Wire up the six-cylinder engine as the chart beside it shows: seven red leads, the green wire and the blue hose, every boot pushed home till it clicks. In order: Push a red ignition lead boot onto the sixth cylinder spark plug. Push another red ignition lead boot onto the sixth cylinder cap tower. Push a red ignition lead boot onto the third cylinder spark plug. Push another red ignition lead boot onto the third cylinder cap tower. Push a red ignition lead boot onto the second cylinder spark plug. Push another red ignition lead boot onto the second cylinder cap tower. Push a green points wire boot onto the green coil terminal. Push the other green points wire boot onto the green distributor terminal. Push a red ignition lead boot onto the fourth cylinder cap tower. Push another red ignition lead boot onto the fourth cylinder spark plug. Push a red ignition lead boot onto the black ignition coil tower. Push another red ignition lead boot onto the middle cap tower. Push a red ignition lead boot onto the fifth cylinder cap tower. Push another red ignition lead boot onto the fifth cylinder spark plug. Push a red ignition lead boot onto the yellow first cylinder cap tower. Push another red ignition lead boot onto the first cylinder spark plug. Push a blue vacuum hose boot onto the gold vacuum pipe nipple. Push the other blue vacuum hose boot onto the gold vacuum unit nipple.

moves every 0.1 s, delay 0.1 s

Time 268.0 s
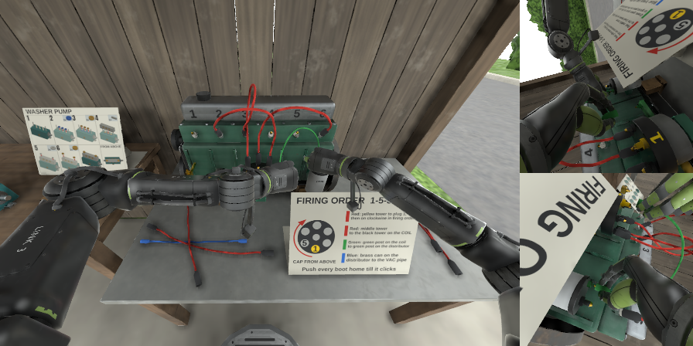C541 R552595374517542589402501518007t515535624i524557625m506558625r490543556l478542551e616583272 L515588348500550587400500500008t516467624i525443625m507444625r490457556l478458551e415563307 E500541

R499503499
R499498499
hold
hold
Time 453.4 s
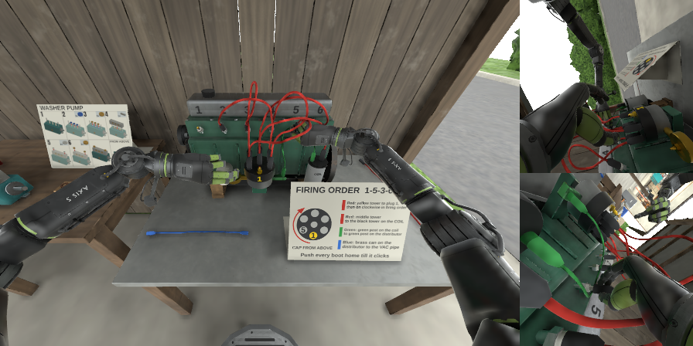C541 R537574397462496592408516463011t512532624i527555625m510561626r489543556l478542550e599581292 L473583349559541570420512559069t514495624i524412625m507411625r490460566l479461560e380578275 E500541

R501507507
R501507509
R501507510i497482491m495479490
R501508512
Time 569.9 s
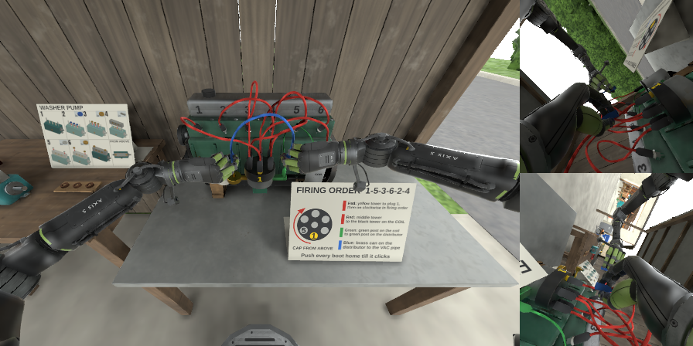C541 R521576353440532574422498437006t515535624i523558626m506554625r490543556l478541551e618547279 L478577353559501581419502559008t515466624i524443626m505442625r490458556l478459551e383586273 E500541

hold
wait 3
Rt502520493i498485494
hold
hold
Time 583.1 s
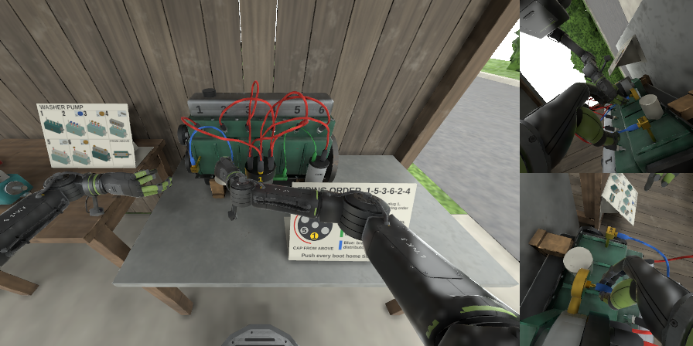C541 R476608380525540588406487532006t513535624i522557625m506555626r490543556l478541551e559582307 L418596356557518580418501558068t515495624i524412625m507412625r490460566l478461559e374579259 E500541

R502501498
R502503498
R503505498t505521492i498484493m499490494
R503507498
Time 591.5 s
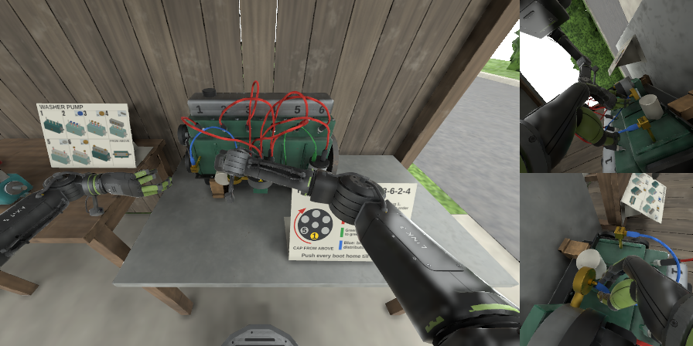C541 R477609382532565569407510535011t515532624i524559626m507558625r490541561l479540555e552572310 L418596356557518580418501558068t515495624i524412625m507412625r490460566l478461559e374579259 E500541

R501498497507497498500t502521493i498489496m499490496r500501498l500500498
R501497495513494497500t502522491i498488495m499490495r500501497
R501497494515492497500t502522491i498488495m499489495l500501498
R501499494516491497500r500501497l500501498
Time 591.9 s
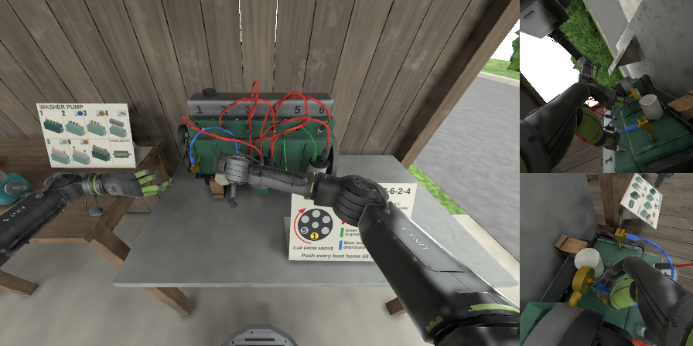C541 R477608381530555578405509530009t515534624i524558625m506557625r490542559l478540553e555573309 L418596356557518580418501558068t515495624i524412625m507412625r490460566l478461559e374579259 E500541

R501500495516491497500t502522492e512509497
R501501495516492497500l500501498e510509497
R501501495516492497500
R502501495516492497500
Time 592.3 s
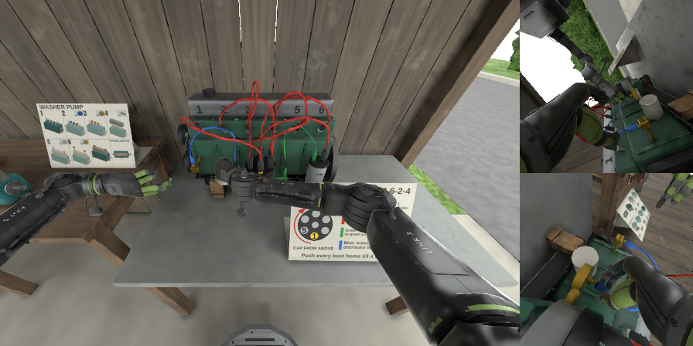C541 R476608380521533592402508520009t515534624i525558625m505557625r490543556l478542551e560577308 L418596356557518580418501558068t515495624i524412625m507412625r490460566l478461559e374579259 E500541

R502501495516492497500
R502501496515492497500
R502500497509495498500
hold
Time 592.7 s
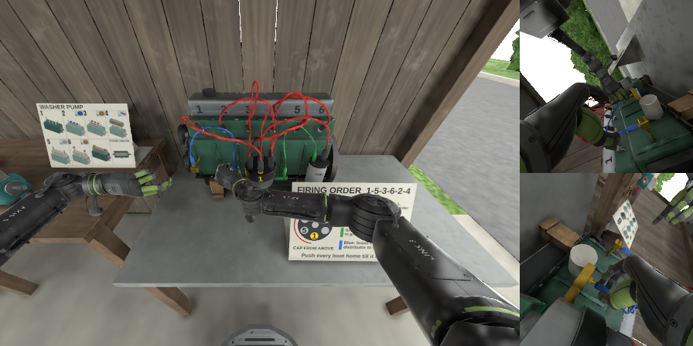C541 R476608378511512599401509510009t515534624i525558625m505557625r490543556l478542551e565584306 L418596356557518580418500558068t515495624i524412625m507412625r490460566l478461559e374579259 E500541

R501499499501500500500
hold
hold
hold
R500499499504500502500
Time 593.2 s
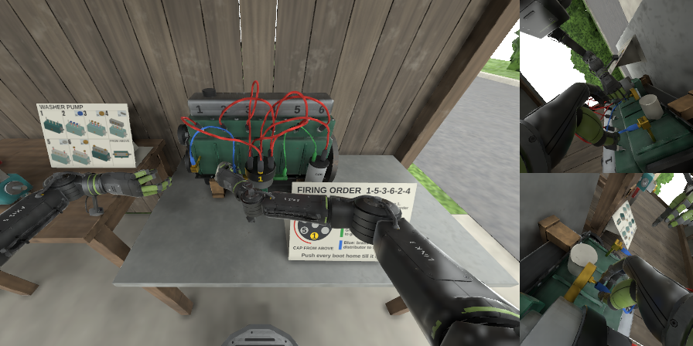C541 R476608378511510599401509510009t515534624i525558625m505557625r490543556l478542551e565584305 L418596356557518580418500558068t515495624i524412625m507412625r490460566l478461559e374579259 E500541

R499500499507500504500
R499500499509500505500
R500499500509500505500
R500501499506500503500
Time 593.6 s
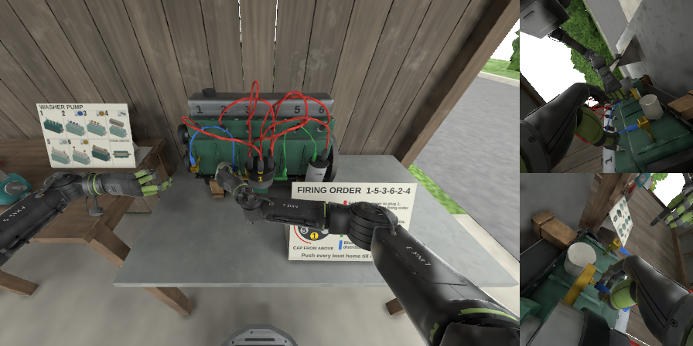C541 R475608378511502599401503510009t515534624i525558625m505557625r490543556l478542551e564590303 L418596356557518580418501558068t515495624i524412625m507412625r490460566l478461559e374579259 E500541

R501502499
R501503499
R501503499
R501503499
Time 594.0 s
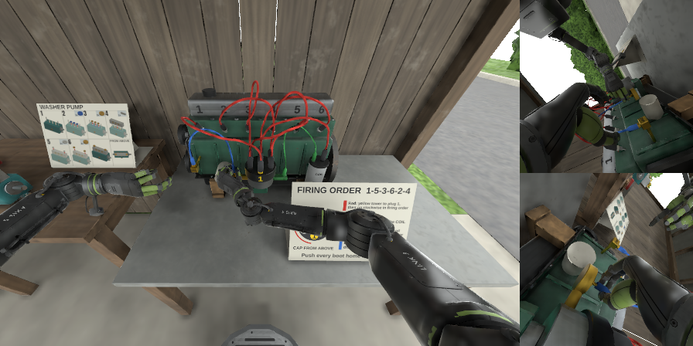C541 R475609378511498599401500511008t514534624i524557625m505557625r490543556l478542551e564593301 L418596356557518580418500558068t515495624i524412625m507412625r490460566l478461559e374579259 E500541

R501504500
R501499499
hold
hold
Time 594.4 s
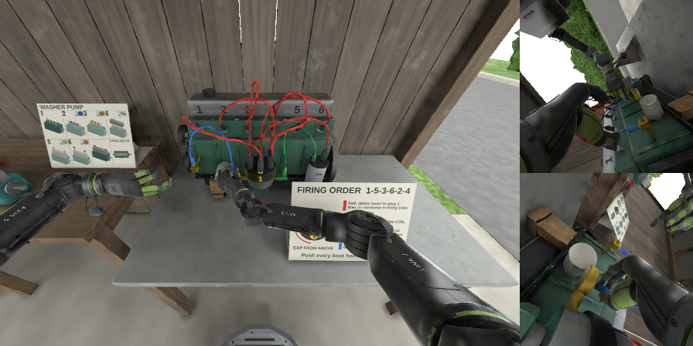C541 R475609378510497599401500510008t513534624i524556625m505557625r490543556l478542551e563594301 L418596356557518580418500558068t515495624i524412625m507412625r490460566l478461559e374579259 E500541

Rt505523491i497489496
hold
hold
R501499500
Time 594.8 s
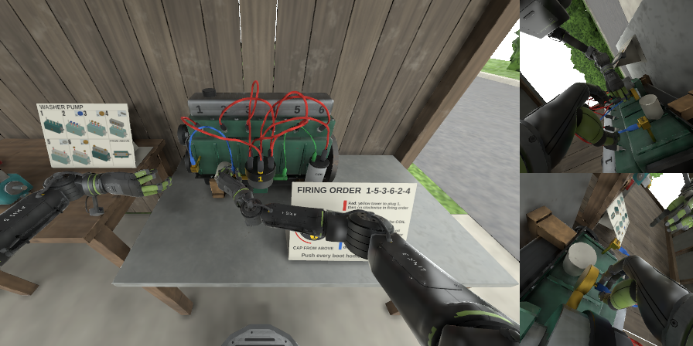C541 R475609378511498599401500511008t514534624i524557625m505557625r490543556l478542551e564594301 L418596356557518580418500558068t515495624i524412625m507412625r490460566l478461559e374579259 E500541

R501500500t505529488i497486494m500486493
R502502500t506530487i497485494
R502504499
R502505499
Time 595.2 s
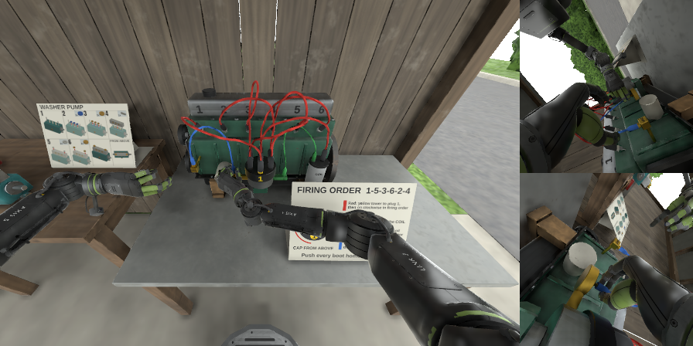C541 R475609379510497599401500510008t514534624i524557625m506557625r490543556l478542551e563594301 L418596356557518580418500558068t515495624i524412625m507412625r490460566l478461559e374579259 E500541

R503507500
R503509500
R504510499
R504511499
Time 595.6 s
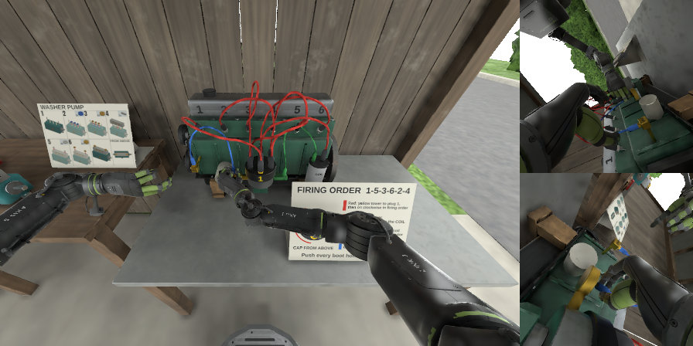C541 R475610379510496599401500510008t513534624i524556625m506558626r490543556l478542551e563595301 L418596356557518580418500558068t515495624i524412625m507412625r490460566l478461559e374579260 E500541

R505512500t508530487m499484492
R505514500
R505511500
hold
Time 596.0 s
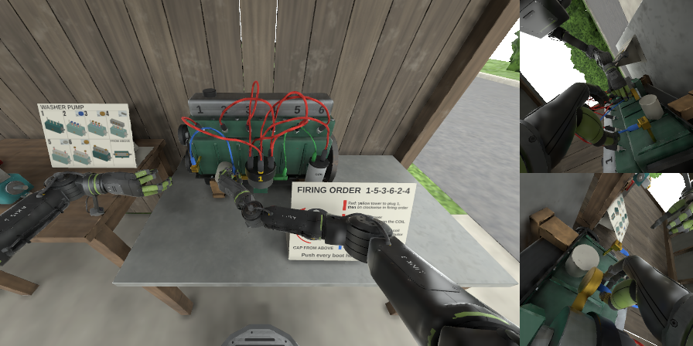C541 R476612379510496599401500510008t512534624i524557625m503557625r490543556l478542551e563596300 L418596356557518580418500558068t515495624i524412625m507412625r490460566l478461559e374579260 E500541

R504508501
R503505501t510530486i497484493m503484491
R503502501
R502500501
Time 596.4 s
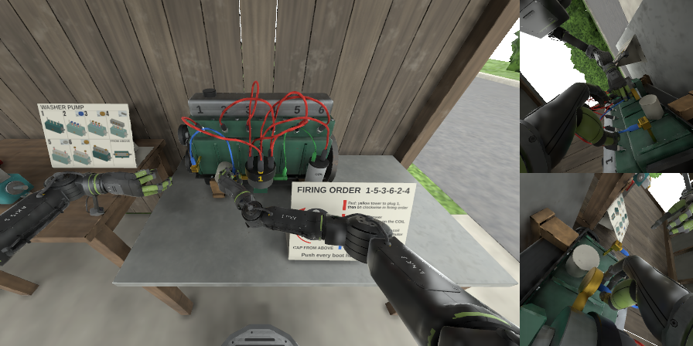C541 R475612379510496599401500510008t512534624i524557625m503557625r490543556l478542551e563596300 L418596356557518580418500558068t515495624i524412625m507412625r490460566l478461559e374579260 E500541

R502499501
Ri495483493m500485493
hold
hold
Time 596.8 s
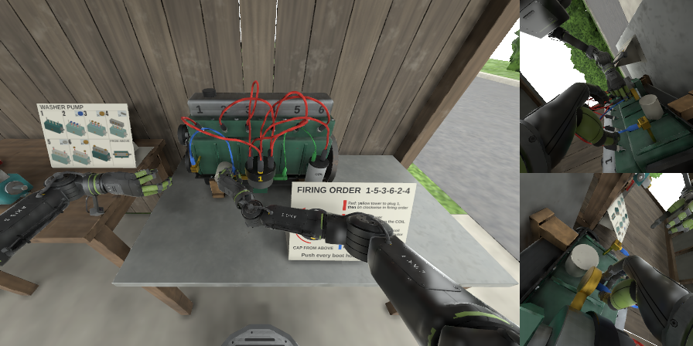C541 R475611378510497599401500510008t514534624i524557625m505557625r490543556l478542551e563595300 L418596356557518580418501558068t515495624i524412625m507412625r490460566l478461559e374579260 E500541

hold
R501499500t506526489i499486494m500487493
R501498499t503511497i500494498m500495498
Rt500499500i499501500m500501500
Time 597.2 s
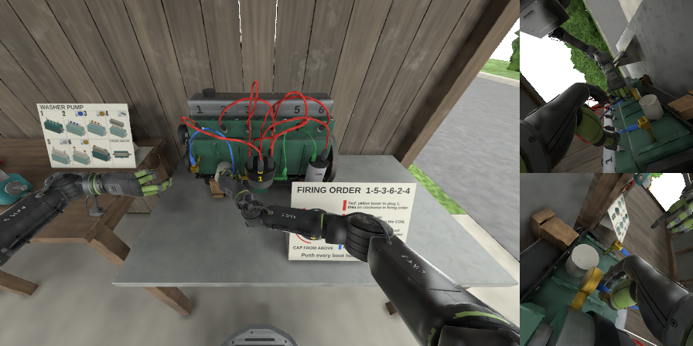C541 R475611378510497599401500510008t514534624i523557626m505557625r490543556l478542551e563595300 L418596356557518580418500558068t515495624i524412625m507412625r490460566l478461559e374579260 E500541

R501499496t500497500i499503500m500503500
R500499485t500496500i499505500m500505500
R498499472t500487499i500514499m500515499r500499502l500498503
R497500460t500477500i500524500m500524500r500498506l500499503e506507495
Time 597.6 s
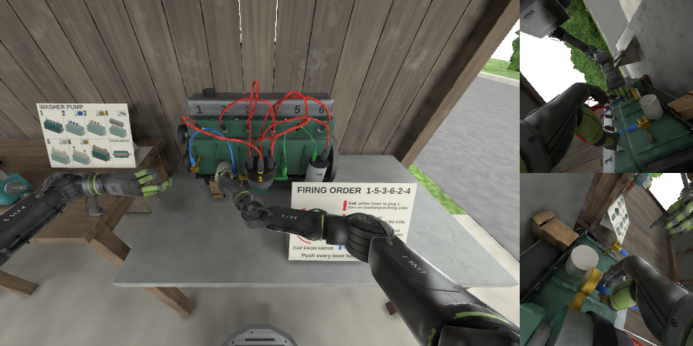C541 R475611375510498599401500510015t514531624i522561626m505560625r490543556l478542551e564596299 L418596356557518580418501558068t515495624i524412625m507412625r490460566l478461559e374579259 E500541

R497500452500499500500t500477500i501524500m501524500l501498506e505508494 L501498498
R499499450500499500500l501499503e506511491 L499497495499501500500
R503498454499497501500t501494500r500500502l500500503e510510491 L498494490497502501500
R515495464498492503500r500500502l500500502e528500493 L500490484495504502500
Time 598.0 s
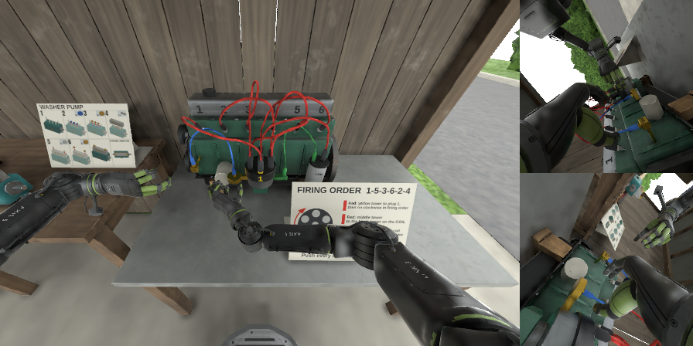C541 R474611357509498600400500509065t514507624i523587626m506587625r490541562l478540556e568600297 L418596355557519580419501558068t515495624i524412625m507412625r490460566l478461559e373578259 E500541

R529490475496487504500r500500502 L504484479494505502500
R540484481495484504500r500500502 L510479477494505502500
R546480484495484503500r500500502l500500501 L515477477494505502500
R548477486495485502500 L517477479495504503500
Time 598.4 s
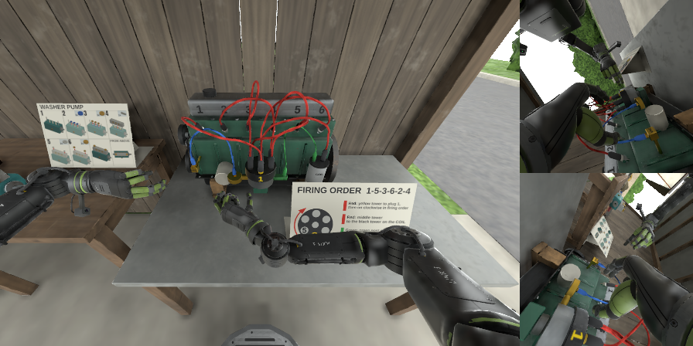C541 R483608344492504600400496492068t515505624i523588626m506588625r490541564l478540558e586596292 L419590347562527574423504563068t515495624i524412625m507412625r490460566l478461559e371573255 E500541

R547476487495485501500 L518478481495504503500
R547474488495486500500 L519478482496504502500
R547473489495487499500l501499501 L519478482496503502500
R545472489495488498500 L520478483497503502500
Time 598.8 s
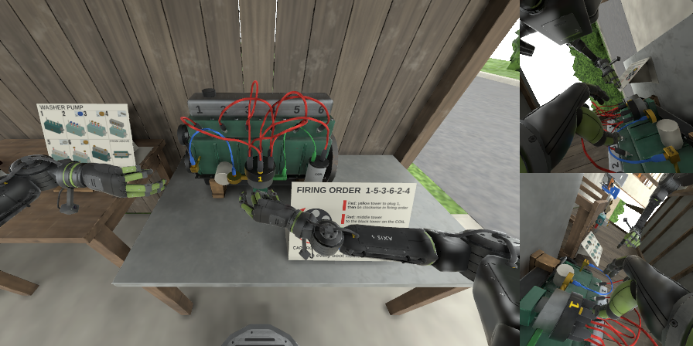C541 R502599338471511595405493471068t515505624i523588626m506588625r490541566l478540559e612581280 L426581339565535568426505567068t515495624i524412625m507412625r490460566l478461559e368567251 E500541

R545470488495488497500 L521478483497503502500
R544468488495488497500 L521479484497502503500
R542466488494489496500 L522479484498501503500
R541465488494489494500e516472465 L522479484498501503500
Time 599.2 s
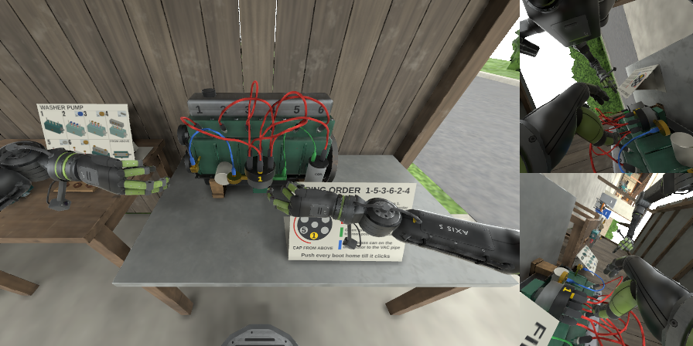C541 R520587332455520587411494455068t515505624i523588626m506588625r490541566l479539560e626566263 L435573332565541564428506569068t515495624i524412625m507412625r490460566l478461559e367563250 E500541

R539464487494490493500 L521480485498501503500
R538462487492490492500 L521479486499501503500
R535461486492490492500 L520480486499500503500
R531462487491491491500 L519482487499499503500
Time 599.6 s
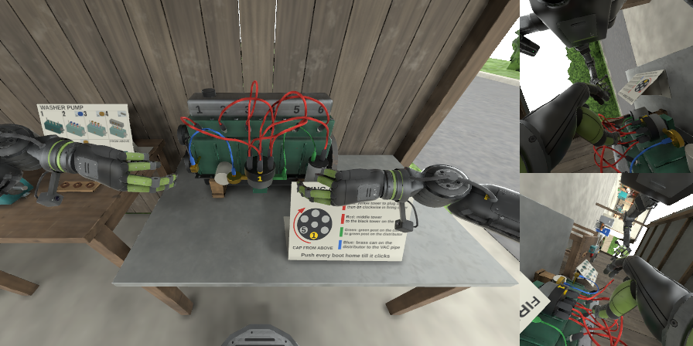C541 R536573326445533577418497442068t515505624i523588626m506588625r490541566l479539560e631556250 L444564325564545562429504570068t515495624i524412625m507412625r490460566l478461559e367561251 E500541

R525466488491493490500 L516485489500499503500
R517473490494496492500 L512489492500499503500
R511480492497498496500 L508493494500498503500
R506488496498499498500 L504496497
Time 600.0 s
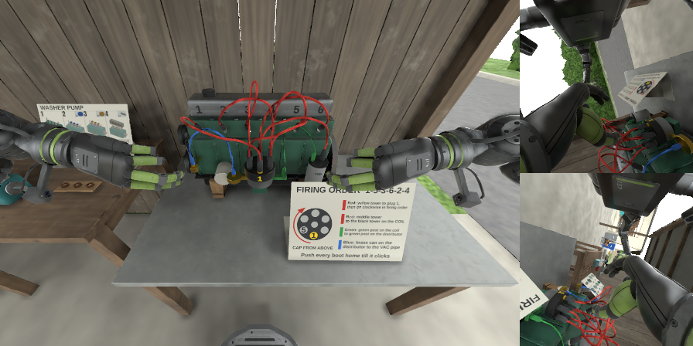C541 R546560320442548566424500434068t515505624i523588626m506588625r490541566l479539560e632552248 L451558321560549563427501569068t515495624i524412625m507412625r490460566l478461559e367561253 E500541

hold
hold
hold
hold
